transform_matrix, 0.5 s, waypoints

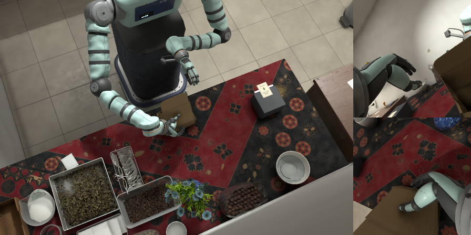R 586 -77 833, -47 77 -43, 68 0 -74, 56, tips 13 5 105, 18 74 105, 4 74 105. L 464 32 922, 85 -2 -53, -53 -16 -84, 27, tips 13 -19 104, 17 -59 105, 3 -59 105. Base. Camera 1036 -356 2318, -30 17 -94, 41 91 4
right matrix: 0.563 0.677 -0.475 0.586 0.643 0.003 0.766 -0.077 0.520 -0.736 -0.434 0.833; gripper: 0.056; thumb: 0.013 0.005 0.105; index: 0.018 0.074 0.105; middle: 0.004 0.074 0.105
left matrix: 0.069 -0.526 0.848 0.464 -0.987 -0.162 -0.020 0.032 0.147 -0.835 -0.530 0.922; gripper: 0.027; thumb: 0.013 -0.019 0.104; index: 0.017 -0.059 0.105; middle: 0.003 -0.059 0.105
base: 0.000 0.000 0.000

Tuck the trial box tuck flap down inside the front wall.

right matrix: 0.563 0.677 -0.475 0.586 0.643 0.003 0.766 -0.077 0.520 -0.736 -0.433 0.833; thumb: 0.012 0.005 0.104
left matrix: 0.280 -0.414 0.866 0.463 -0.841 -0.540 0.013 -0.004 0.462 -0.732 -0.500 0.942; thumb: 0.013 -0.020 0.104; index: 0.017 -0.058 0.105
